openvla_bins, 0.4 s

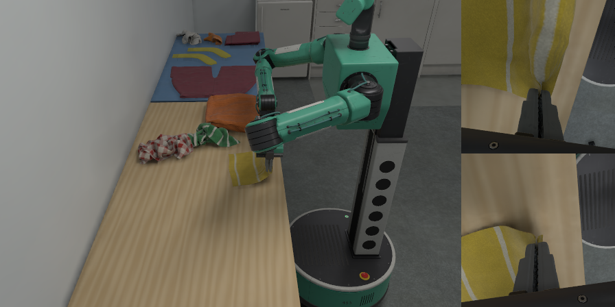R 168 -54 1915, 3 83 56, 100 -1 -4, 2. L 164 64 1748, 2 82 57, 100 -1 -3, 2. Base. Camera 1896, -3 -82 -57

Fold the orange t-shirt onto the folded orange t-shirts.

103 124 124 128 136 113 0 108 124 123 129 136 113 1 128 128 128
